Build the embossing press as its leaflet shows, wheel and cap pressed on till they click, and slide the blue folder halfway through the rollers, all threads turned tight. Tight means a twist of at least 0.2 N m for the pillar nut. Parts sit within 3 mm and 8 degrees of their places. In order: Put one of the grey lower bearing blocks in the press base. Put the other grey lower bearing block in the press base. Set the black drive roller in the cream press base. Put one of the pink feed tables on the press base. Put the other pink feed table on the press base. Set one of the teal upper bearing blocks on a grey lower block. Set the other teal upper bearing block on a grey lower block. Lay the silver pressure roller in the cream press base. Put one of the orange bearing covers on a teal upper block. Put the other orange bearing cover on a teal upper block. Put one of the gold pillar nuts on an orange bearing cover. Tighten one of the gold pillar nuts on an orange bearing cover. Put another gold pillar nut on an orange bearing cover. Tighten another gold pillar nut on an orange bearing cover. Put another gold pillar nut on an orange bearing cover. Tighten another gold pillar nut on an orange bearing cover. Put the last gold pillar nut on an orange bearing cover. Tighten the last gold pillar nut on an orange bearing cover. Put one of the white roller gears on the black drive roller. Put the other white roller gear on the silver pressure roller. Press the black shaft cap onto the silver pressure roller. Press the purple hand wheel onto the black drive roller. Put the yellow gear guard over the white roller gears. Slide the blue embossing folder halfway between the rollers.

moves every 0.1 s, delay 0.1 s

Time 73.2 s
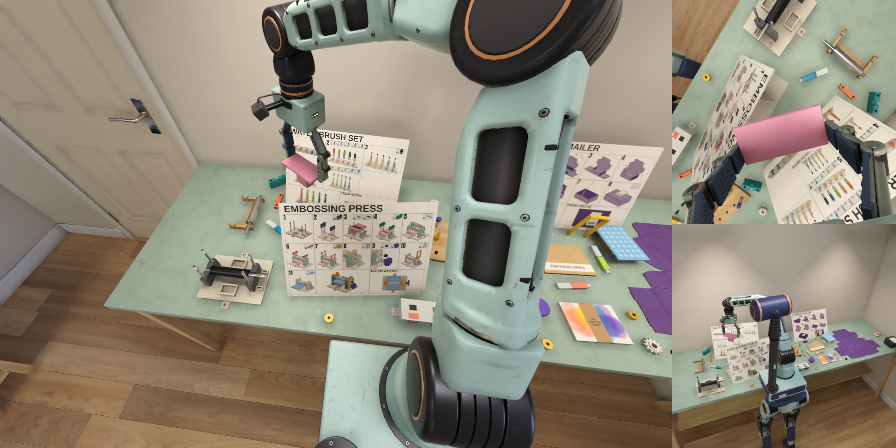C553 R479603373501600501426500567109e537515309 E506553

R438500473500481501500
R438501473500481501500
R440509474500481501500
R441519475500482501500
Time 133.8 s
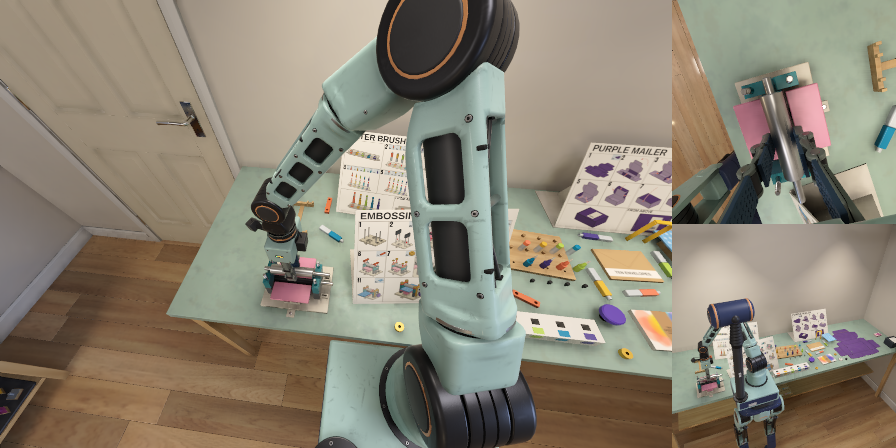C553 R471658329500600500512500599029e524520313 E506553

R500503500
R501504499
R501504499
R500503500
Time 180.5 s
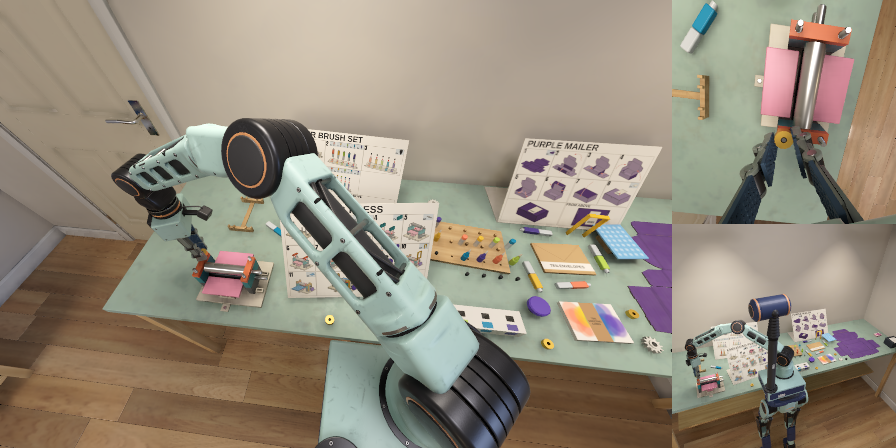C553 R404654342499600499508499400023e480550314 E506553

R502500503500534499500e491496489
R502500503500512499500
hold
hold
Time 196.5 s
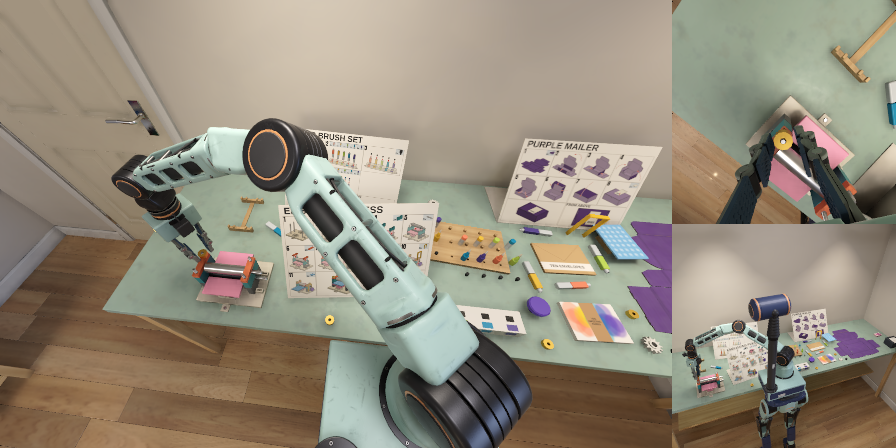C553 R404654342500600499554501584032e485556321 E506553

R500501500500441500500
R500500499500441500500
R500500500500442500500e505510507
R500500500500443500500
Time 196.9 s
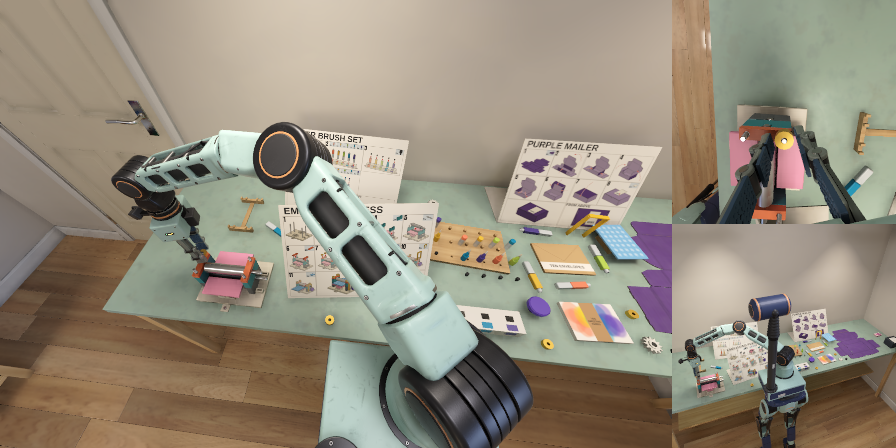C553 R404655342500600499468501595032e486560324 E506553

R500501500500442501500
R500500499500441501500
R500500500500442500500e503510505
R499500500500441500500
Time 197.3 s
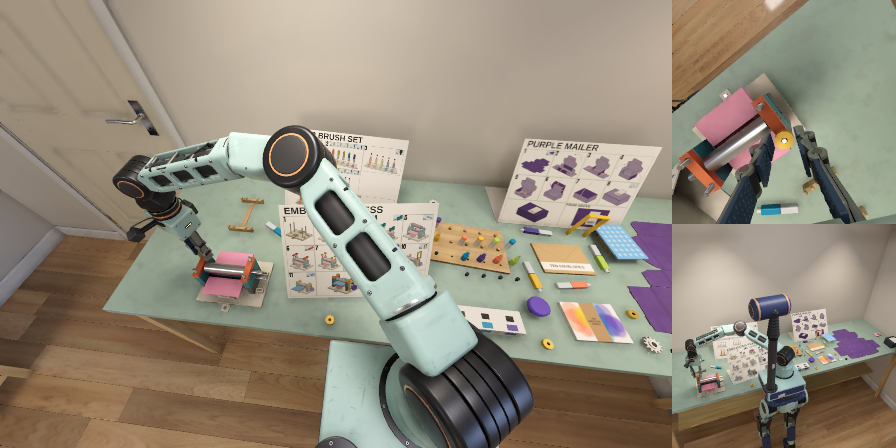C553 R404655342500600499407500536032e488564327 E506553

R500501500500442500500
R500500500500442501500
R500500500500445501500e502507504
R500500500501467500500
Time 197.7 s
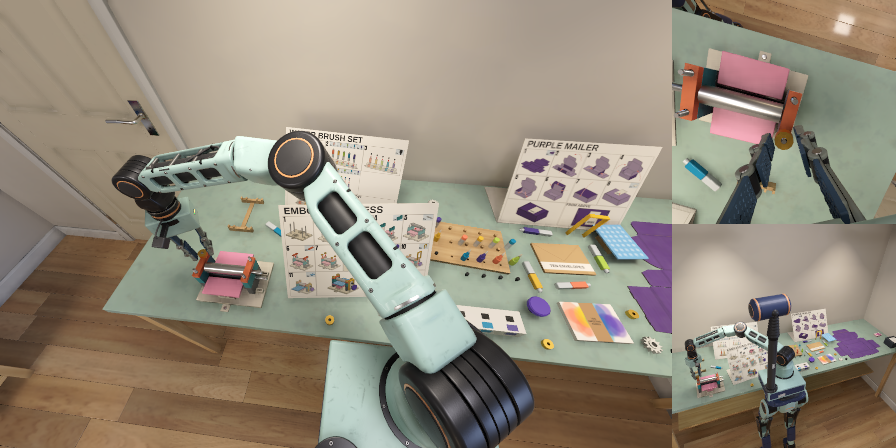C553 R404655342500600499413499450032e489567329 E506553

R500500499500488500500
R500500500500498500500
R500500501
R500500500500505500481
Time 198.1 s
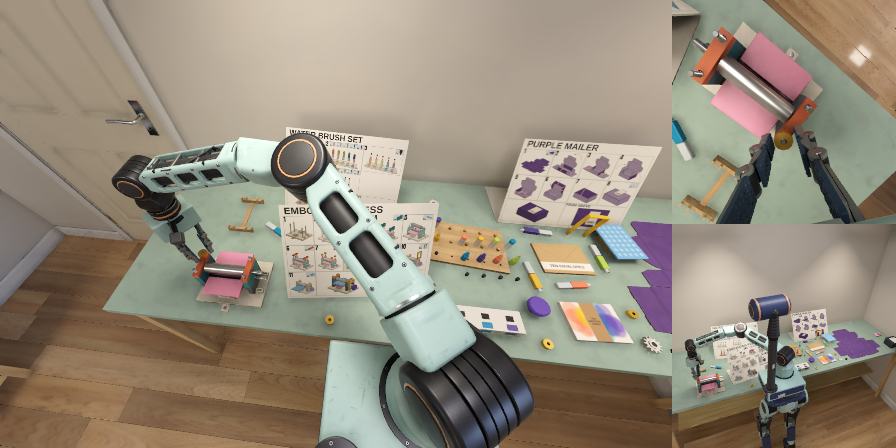C553 R404655342500600499432499427032e489568329 E506553

R500500499500525500500
R500500500500547500500e499495498
R500500500500557500500
R500500500500558500500
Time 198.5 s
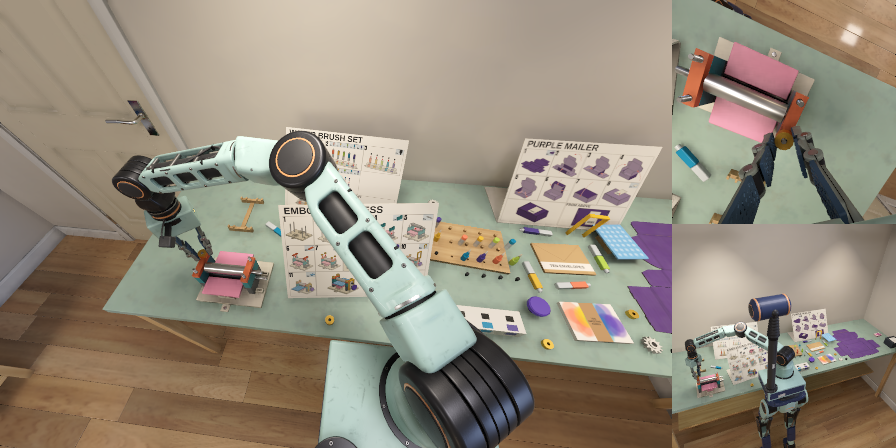C553 R404655342500600499410500456025e489567329 E506553

R500500500500558499500e497494496
R500500501500558499500
R500500501500558500500
R500500501500559500500e497493495
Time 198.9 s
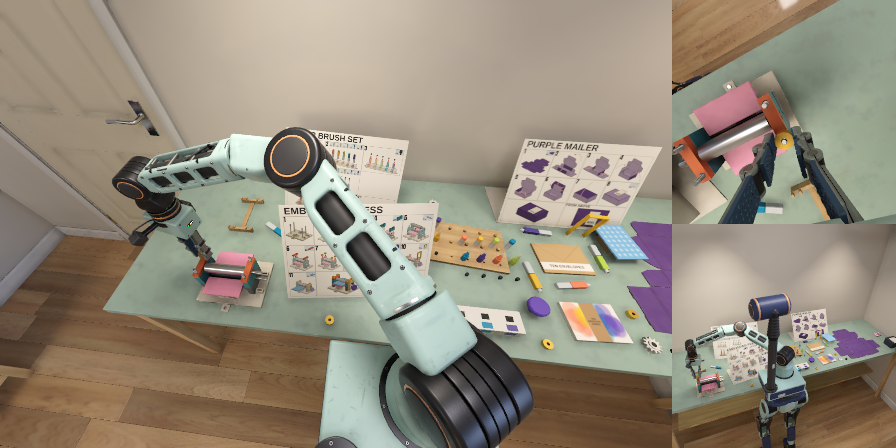C553 R404655342500600499409500541024e488564327 E506553

R501500501500558499500
R501500501500558499500
R501500500500558499500
R501499500500559500500e497492495
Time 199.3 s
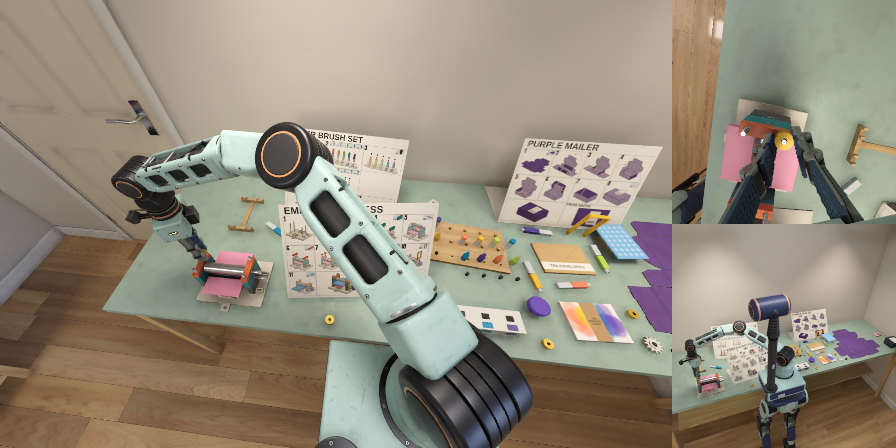C553 R404655342500600500485500599024e486559323 E506553

R501499500499559500500
R501499500499559500500
R501499500500558499500
R501499500500558499500e495493492
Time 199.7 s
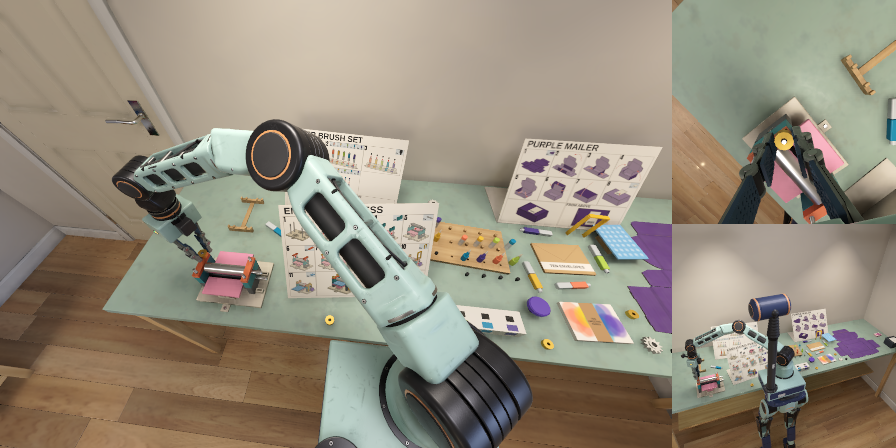C553 R404655342500600499559501580024e485556321 E506553

R501499500500558500500
R501499500500558500500
R500499500500558499500
R500499500500558499500e494495491
